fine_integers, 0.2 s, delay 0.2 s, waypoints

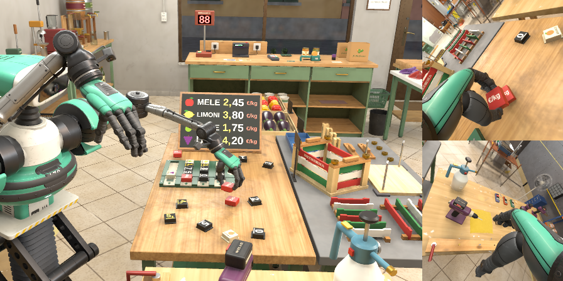R 515 -153 462, 0 0 -100, 100 0 0, 96, tips 15 -12 123, 21 106 124, 4 106 125, -13 107 122, -28 104 102. L 480 492 77, 1 0 -100, -100 0 -1, 39, tips 15 -21 124, 24 -75 125, 7 -75 125, -10 -42 56, -22 -41 51. Base. Camera 1062 -795 775, -43 83 -35, 89 46 2
51483,-15319,46188,-22211,-22214,27,9600,1494,-1203,12306,2111,10564,12424,394,10632,12533,-1255,10667,12163,-2816,10435,10223,47963,49172,7650,-22164,22171,-106,3862,1524,-2113,12407,2381,-7459,12529,686,-7492,12480,-999,-4229,5599,-2178,-4098,5115,0,0,0

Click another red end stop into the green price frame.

51548,-15325,46184,-22218,-22209,0,9600,1492,-1200,12307,2112,10562,12425,393,10631,12533,-1256,10666,12164,-2816,10434,10224,47928,49146,7637,-22076,22235,-162,2407,1717,-4212,11901,2255,-6318,12330,640,-6435,12195,-1046,-4179,5609,-2098,-4015,5204,5383,-5100,2194
